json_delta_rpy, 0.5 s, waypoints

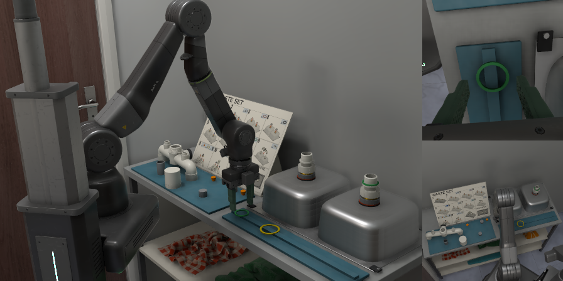R 291 -349 52, 0 0 -100, 76 -65 0, 57. Base. Camera -1185 -648 781, 91 24 -33, 24 -97 -5

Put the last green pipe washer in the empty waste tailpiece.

{"arm": {"position": {"x": 0.9, "y": -0.4, "z": -22.5}, "rotation": {"roll": -0.1, "pitch": 0.0, "yaw": 0.0}}}
